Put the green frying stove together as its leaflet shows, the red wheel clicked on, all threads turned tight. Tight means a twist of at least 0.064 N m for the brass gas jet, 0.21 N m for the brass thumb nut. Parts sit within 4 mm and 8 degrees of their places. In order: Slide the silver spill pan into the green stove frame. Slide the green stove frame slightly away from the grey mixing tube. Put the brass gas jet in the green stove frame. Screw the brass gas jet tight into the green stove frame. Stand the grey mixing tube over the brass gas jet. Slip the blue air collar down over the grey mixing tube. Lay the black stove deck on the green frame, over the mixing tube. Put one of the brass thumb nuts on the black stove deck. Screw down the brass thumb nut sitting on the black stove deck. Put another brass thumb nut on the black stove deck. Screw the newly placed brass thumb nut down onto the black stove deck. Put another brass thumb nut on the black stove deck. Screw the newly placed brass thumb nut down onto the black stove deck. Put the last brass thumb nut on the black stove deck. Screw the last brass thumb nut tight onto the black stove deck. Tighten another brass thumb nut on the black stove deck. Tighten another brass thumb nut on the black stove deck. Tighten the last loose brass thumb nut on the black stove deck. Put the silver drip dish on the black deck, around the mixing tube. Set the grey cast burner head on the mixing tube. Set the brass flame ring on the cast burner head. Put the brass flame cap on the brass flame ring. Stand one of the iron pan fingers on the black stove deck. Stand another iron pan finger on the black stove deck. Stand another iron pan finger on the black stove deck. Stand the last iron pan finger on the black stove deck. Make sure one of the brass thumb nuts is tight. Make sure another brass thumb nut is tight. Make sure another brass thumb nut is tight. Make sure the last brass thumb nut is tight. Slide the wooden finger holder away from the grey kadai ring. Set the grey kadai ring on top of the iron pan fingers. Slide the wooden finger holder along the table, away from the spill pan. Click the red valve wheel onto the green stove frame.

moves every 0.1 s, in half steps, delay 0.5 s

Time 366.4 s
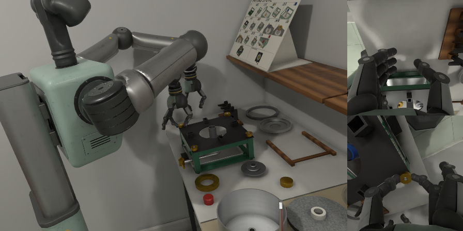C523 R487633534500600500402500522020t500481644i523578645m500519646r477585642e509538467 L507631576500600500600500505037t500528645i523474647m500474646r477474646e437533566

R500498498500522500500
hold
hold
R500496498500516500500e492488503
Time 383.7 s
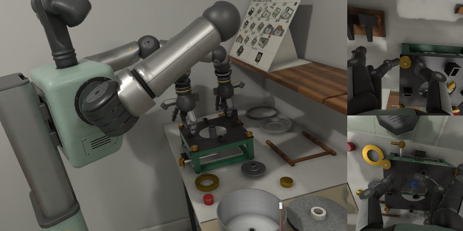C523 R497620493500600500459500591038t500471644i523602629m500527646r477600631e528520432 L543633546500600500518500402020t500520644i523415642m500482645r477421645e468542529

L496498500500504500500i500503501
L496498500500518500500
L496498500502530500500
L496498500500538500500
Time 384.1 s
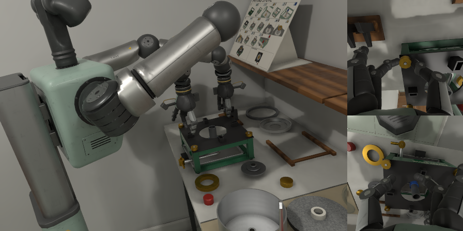C523 R497620493500600500459500591038t500471644i523602629m500527646r477600631e528520432 L543633546500600500505500400020t500520644i523419644m500482645r477422645e468541529

L496498500500536500500
L496498500500522498500
hold
L496498500500502500500
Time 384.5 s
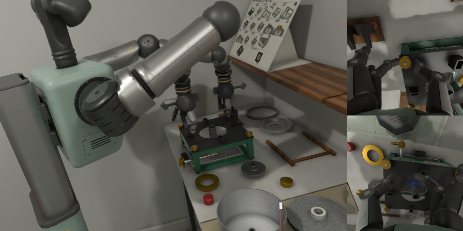C523 R497620493500600500459500591038t500471644i523602629m500527646r477600631e528520432 L543633546500600500495500400020t500520644i523422645m500482645r477423645e468540528

hold
hold
Lt500482493m500525489
Lt500494498m500509497
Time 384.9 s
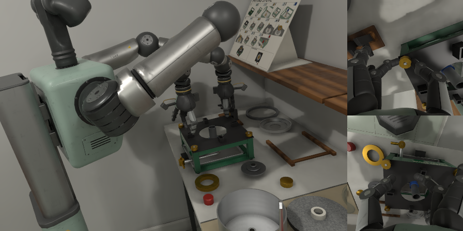C523 R497620493500600500459500591038t500471644i523602629m500527646r477600631e528520432 L543633546500600500475500403020t500520644i523422645m500482645r477423645e467539529

Lt500501500m500500501
Lm500499500
Lt500501500
L496498500500494500500m500499499
L496498500500466500500t500502500m500498500
L496498498502434500500t500504500i500492496m500495500r500492496
L496498498502420498500t500505500i500484491r500484491
L494500498500424498500t500505500i500483490m500496501r500483490e506532494
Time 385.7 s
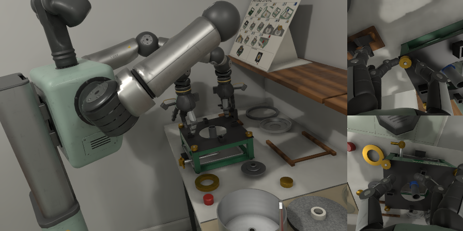C523 R497620493500600500459500591038t500471644i523602629m500527646r477600631e528520432 L543633546500600500475500403024t500522645i523422645m500480646r477423645e467539529

L494500498500454500500t500502500i500484490r500484490
Li500489492r500489492
L496498498500498500500i500493494m500499500r500492494
Li500496496
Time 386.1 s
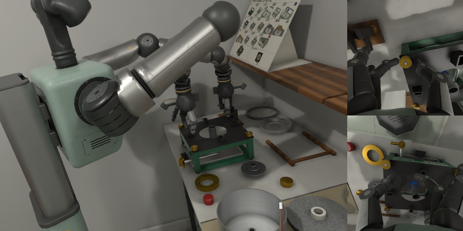C523 R497620493500600500459500591038t500471644i523602629m500527646r477600631e528520432 L543633546500600501509501400030t500525645i523419644m500478646r477419644e468542529

Lt500499500m500502500r500497497
Lt500495500m500506500r500499499
L496498498t500492500i500499499m500509500
Lt500489500m500511500
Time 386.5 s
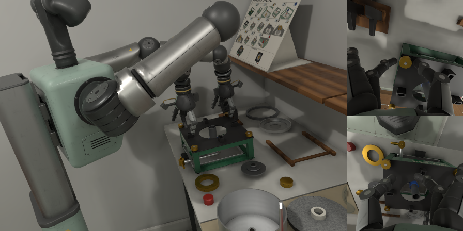C523 R497620493500600500459500591038t500471644i523602629m500527646r477600631e528520432 L543633546500600501537500407035t500528645i523401632m500475647r477401632e468544528

Lt500489500m500505500
Lt500497499i500500501m500507498
Lt500489495i500502502m500521490r500501501
Lt500481491i500505505m500534482r500504503
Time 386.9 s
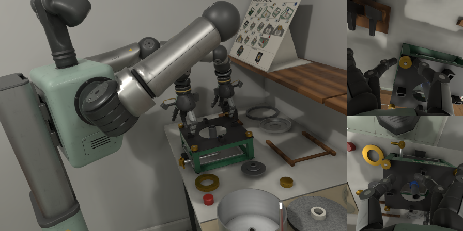C523 R497620493500600500459500591038t500471644i523602629m500527646r477600631e528520432 L543633546500600500537500407031t500526645i523398629m500477647r477399631e468544528

Lt500478489i500506505m500536480r500507505
Lt500476489i500506505m500536481r500507506
L496498500500502500500i500506505r500507505
L496498500500510500500t500477490i500506505r500507504
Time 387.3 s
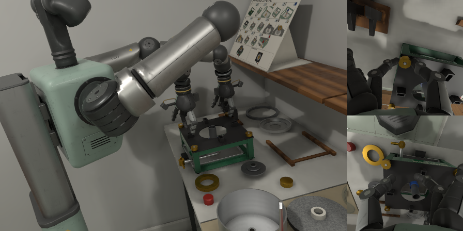C523 R497620493500600500459500591038t500471644i523602629m500527646r477600631e528520432 L543633546500600500537500407023t500521646i523398629m500480648r477399631e469544528

L496498500500516500500i500507505r500507504
L496498500500512500500r500507504
Lr500507504
Li500503502r500507504
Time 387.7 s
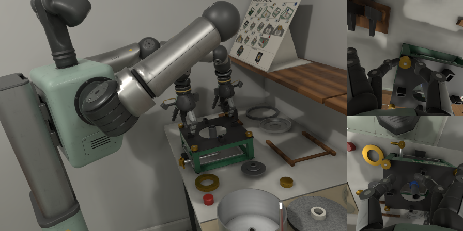C523 R497620493500600500459500591038t500471644i523602629m500527646r477600631e528520432 L543633546500600500536500407020t500520644i523403634m500482646r477405636e468544528

Li500504502r500506503
L494498500500504500500
L494498500500518500500
L496498500500530498500i500503502m500535481r500502501
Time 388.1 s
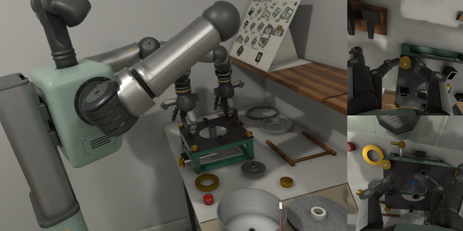C523 R497620493500600500459500591038t500471644i523602629m500527646r477600631e528520432 L543633546500600500528500404020t500520644i523411640m500482646r477414641e469544527

L494498500500522498500i500504502
L494498500500508500500
hold
hold
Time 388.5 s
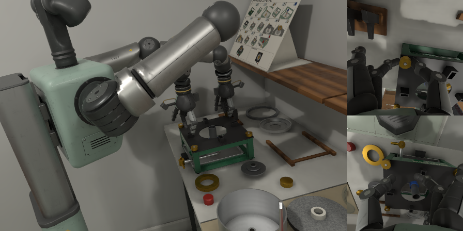C523 R497620493500600500459500591038t500471644i523602629m500527646r477600631e528520432 L543633546500600500526500403020t500520644i523415642m500483646r477421645e468543528

L496498500500516500500i500502501
L496498500500530500500
L496498500500536500500
L494498500500534500500
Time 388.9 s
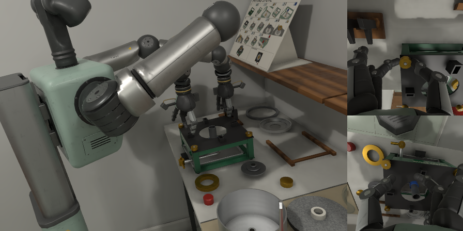C523 R497620493500600500459500591038t500471644i523602629m500527646r477600631e528520432 L543633546500600500513500401020t500520644i523419644m500483646r477422645e468542528

L494498500500522500500
hold
hold
L496498500t500482493m500527487
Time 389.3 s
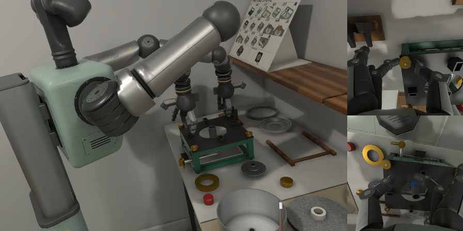C523 R497620493500600500459500591038t500471644i523602629m500527646r477600631e528520432 L543633546500600500499500400020t500520644i523420645m500483646r477422645e468541528

Lt500494498m500510497
Lt500501500m500500501
Lm500499500
hold
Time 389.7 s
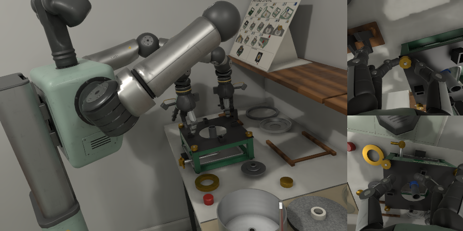C523 R497620493500600500459500591038t500471644i523602629m500527646r477600631e528520432 L543633546500600500487500401020t500520644i523421645m500482646r477422645e468540528

L496500498500494498500t500500499m500499499
L496500498500458498500t500502499m500497499
L496498500500418500500t500506500i500492496m500493500r500492496
L496498498500400500500t500507500i500486492m500494500r500486492e513544483
L496498498500406500500t500507500i500486492r500483489
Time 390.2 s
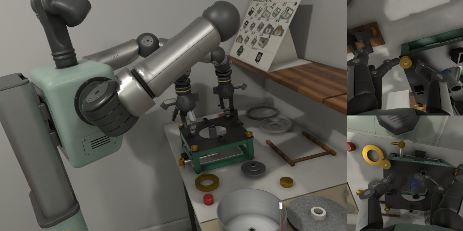C523 R497620493500600500459500591038t500471644i523602629m500527646r477600631e528520432 L543633546500600500486500401024t500523645i523421645m500481647r477422645e468540528

L494500498500442500500t500502500i500489492r500484489
L494498498500480500500t500499500i500491493r500489492
L494498498i500495496r500493495
Lr500495496
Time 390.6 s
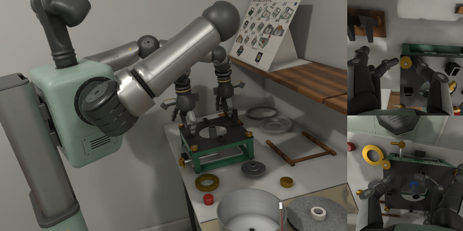C523 R497620493500600500459500591038t500471644i523602629m500527646r477600631e528520432 L543633546500600500528500404031t500526644i523418643m500477646r477419644e468542528

Li500496496
Li500496496
L494498496i500496496
Li500496497r500499499
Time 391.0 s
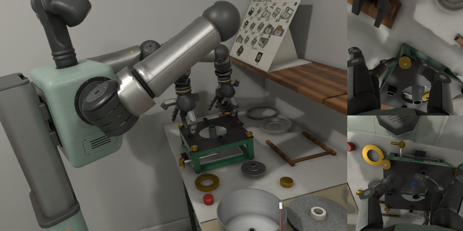C523 R497620493500600500459500591038t500471644i523602629m500527646r477600631e528520432 L543633546500600500561500421037t500528644i523405636m500474646r477401632e469547526

hold
hold
Lt500497500i500496497m500503500
L494498500t500494500m500507500
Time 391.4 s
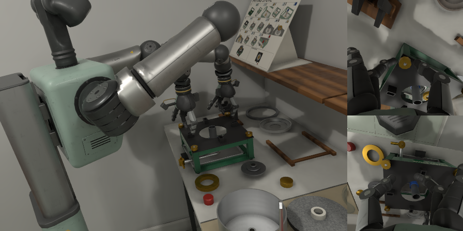C523 R497620493500600500459500591038t500471644i523602629m500527646r477600631e528520432 L543633546500600500560500420036t500528644i523403634m500474646r477398630e469547526

Lt500491500m500510500
Lt500489500m500512500
Lt500499500m500503499
Lt500492497i500501500m500515494r500504503
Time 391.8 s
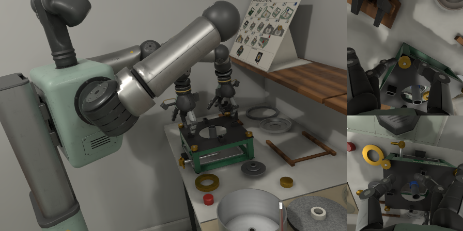C523 R497620493500600500459500591038t500471644i523602629m500527646r477600631e528520432 L543633546500600500560500420035t500527644i523399631m500474646r477398629e469547526

Lt500484492i500504503m500528485r500506505
Lt500478490i500506505m500534482r500506505
Li500506505r500506505
Lt500478490i500504503m500534482r500506505
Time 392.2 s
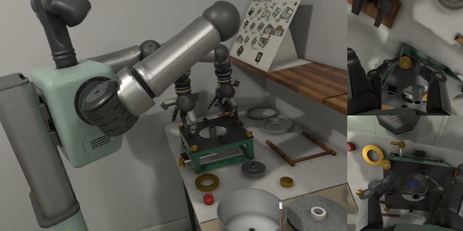C523 R497620493500600500459500591038t500471644i523602629m500527646r477600631e528520432 L543633546500600500560500420023t500521645i523399631m500481648r477397629e469547526

L494496498500510498500i500504502r500507505
L494496498500518498500i500503502r500507504
L494498498500512500500i500503502r500507504
Li500506503r500507504
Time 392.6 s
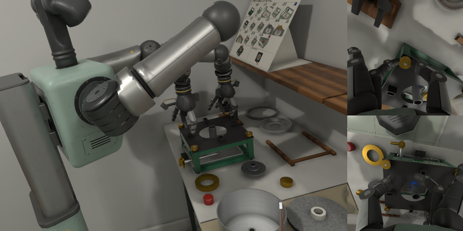C523 R497620493500600500459500591038t500471644i523602629m500527646r477600631e528520432 L543633546500600500560500420020t500520644i523406636m500482646r477403633e469547526

Li500504502r500507504
Li500503502r500507504
L494496498500504500500i500504502r500507503
L494496498500518500500
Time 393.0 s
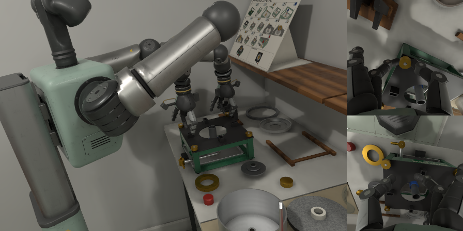C523 R497620493500600500459500591038t500471644i523602629m500527646r477600631e528520432 L543633546500600500554500416020t500520644i523410639m500482646r477411639e469546528

L494496498500530500500i500502501
L494496498500524498500i500502501r500501501
hold
hold
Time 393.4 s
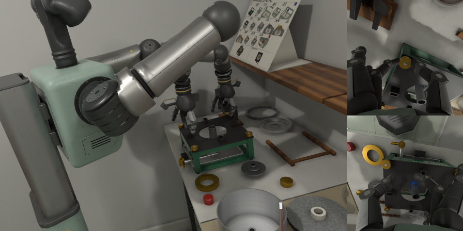C523 R497620493500600500459500591038t500471644i523602629m500527646r477600631e528520432 L543633546500600500553500415020t500520644i523415642m500482646r477419644e469546527

L494496498500512500500
L494496498500524500500
L494496498500530500500
L494496500500528500500
